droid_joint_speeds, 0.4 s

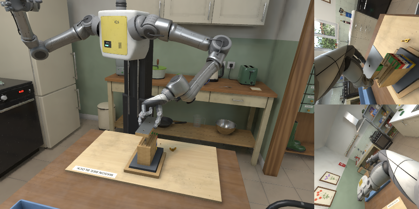R joints 43 44 -1 119 -106 61 -80, 555 -81 1475, 5 100 -3, 98 -6 -18, 104, tips 9 -10 133, 25 112 135, 7 113 135, -11 113 131. L joints -39 73 -7 112 -52 15 47, 367 451 979, 58 19 -79, -31 95 0, 34, tips 13 -15 134, 16 -83 135, 7 -48 68, -11 -46 60. Torso joints 903. Camera 1005 913 1370, -78 -51 -35, -56 83 4

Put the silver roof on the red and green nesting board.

[0.00, 0.00, 0.00, 0.01, 0.00, 0.00, 0.00, 0.00, 0.000, 0.000, 0.000, 0.000, 0.000, 0.000, 0.000, 0.000, 0.000, 0.000, 0.000, 0.000, 0.00, -0.05, -0.05, -0.02, -0.02, -0.08, 0.01, 0.81, 0.000, 0.000, 0.000, 0.000, 0.000, 0.000, 0.000, 0.000, 0.000, 0.000, 0.000, 0.000, 0.000]
